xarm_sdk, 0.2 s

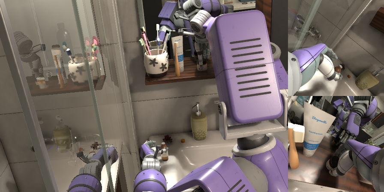R 608 -480 414, -1 0 -100, 56 -83 -1, 51, tips 15 14 124, 21 79 126, 4 80 126, -12 80 122. L 643 -205 100, 13 -94 -31, -99 -13 -4, 54, tips 15 -12 124, 21 -81 126, 4 -82 126, -12 -82 122. Camera -292 635 938, 69 -58 -42, -68 -72 -12
right.set_servo_cartesian([608.1, -480.1, 413.8, -179.7, 0.2, 34.0])
right.set_gripper_position(452)
right.move_thumb(15.3, 13.7, 124.5)
right.move_index(21.3, 79.3, 125.7)
right.move_middle(3.6, 80.2, 125.8)
right.move_ring(-12.2, 80.0, 121.9)
left.set_servo_cartesian([642.5, -205.1, 99.6, -172.5, -71.9, -89.8])
left.set_gripper_position(481)
left.move_thumb(14.7, -12.3, 124.4)
left.move_index(21.2, -81.4, 125.6)
left.move_middle(3.7, -81.8, 125.6)
left.move_ring(-12.4, -81.5, 121.6)

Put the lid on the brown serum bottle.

right.set_servo_cartesian([604.1, -474.9, 436.5, -179.7, 0.1, 34.0])
right.set_gripper_position(453)
right.move_thumb(15.3, 13.1, 124.4)
right.move_index(21.1, 79.8, 125.7)
right.move_middle(3.6, 80.9, 125.7)
right.move_ring(-12.2, 80.5, 121.9)
left.set_gripper_position(482)
left.move_thumb(14.9, -11.6, 124.6)
left.move_index(21.4, -81.7, 125.6)
left.move_ring(-12.4, -81.7, 121.6)
